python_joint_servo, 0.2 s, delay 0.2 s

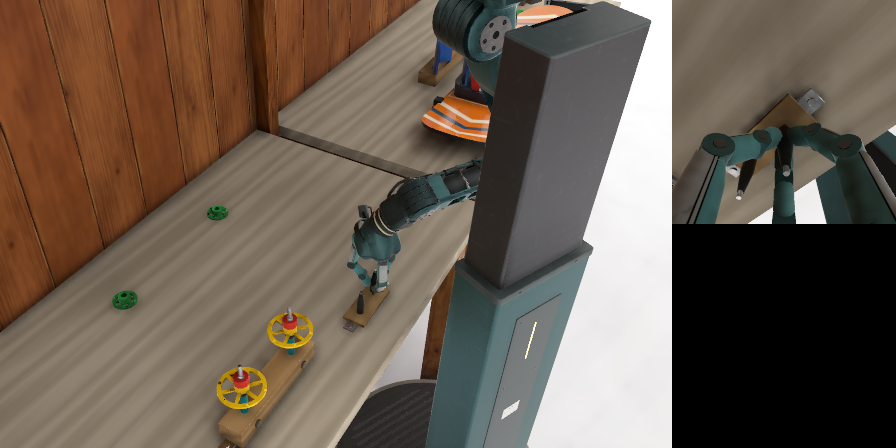R joints -84 -39 127 -31 -61 -128, 141 121 845, 0 0 -100, -76 -65 0, 8, tips 0 -11 151, 11 6 152, -11 7 151. Torso joints 771. Base. Camera -664 793 1855, 63 -45 -63, -57 -82 1
arm.servo_j([-1.472, -0.675, 2.219, -0.533, -1.061, -2.232])
arm.gripper.move(0.008)
arm.move_thumb(0.000, -0.011, 0.151)
arm.move_index(0.011, 0.006, 0.152)
arm.move_middle(-0.011, 0.007, 0.151)
torso.move(0.771)
base.move(0.000, 0.000, 0.000)

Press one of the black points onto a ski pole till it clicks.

arm.servo_j([-1.563, -0.538, 2.392, -0.512, -1.378, -2.325])
arm.gripper.move(0.019)
arm.move_thumb(0.000, 0.011, 0.137)
arm.move_index(-0.020, -0.011, 0.126)
arm.move_middle(0.018, -0.010, 0.128)
base.move(0.000, 0.000, 0.001)
